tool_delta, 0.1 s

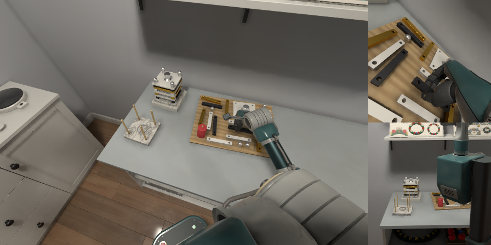R 257 619 426, 0 100 -1, 16 1 99, 13, tips 16 32 126, 21 61 127, 4 59 126, -10 40 66, -21 39 60. Base. Head -26 54. Camera 672, 0 81 59, 100 0 0

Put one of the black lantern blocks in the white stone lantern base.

R541498468500500501488t500515495i500494498m501492496r500500500l500500500 B500500500
